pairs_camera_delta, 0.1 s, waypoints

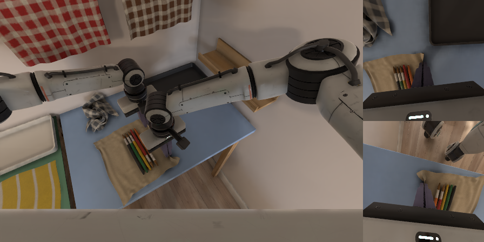R -53 115 590, 0 57 82, -82 47 -32, 2. L -147 8 663, -2 55 84, 82 -47 33, 2. Base. Head 0 56. Camera 570, 0 -56 -83

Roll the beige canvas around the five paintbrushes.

R: position x=+0 y=+0 z=+0 rotation rx=+0.1 ry=+0.0 rz=+0.2 grip=+1 | L: position x=+0 y=+0 z=-1 rotation rx=+0.1 ry=+0.0 rz=+0.0 grip=+1 | base forward=+0 left=+0 turn_left=+0.0 | head pan=-0.2 tilt=-0.2
